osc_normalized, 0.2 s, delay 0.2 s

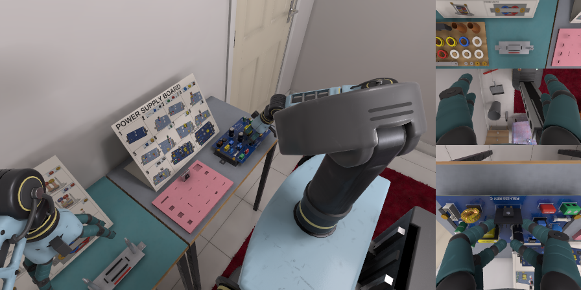R 410 -449 70, 41 -1 -91, -1 100 -1, 38, tips 19 -27 131, 19 27 131, -19 10 126, -19 -10 127. L 383 281 319, 0 0 -100, 0 -100 0, 112, tips 19 66 131, 19 -66 131, -19 -66 131, -19 66 131. Base. Camera 70 247 814, 41 -55 -73, -79 -61 2

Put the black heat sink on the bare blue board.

[-0.001, -0.003, 0.001, 0.000, 0.000, 0.000, 0.09, 0.003, -0.032, 0.001, 0.000, 0.030, 0.000, 0.000, 0.070, 0.012, 0.000, -0.076, 0.013, 0.000, 0.000, 0.000, 0.000, 0.000, 0.000, -1.00, 0.000, 0.000, 0.000, 0.000, 0.000, 0.000, 0.000, 0.000, 0.000, 0.000, 0.000, 0.000, 0.000, 0.000, 0.000]
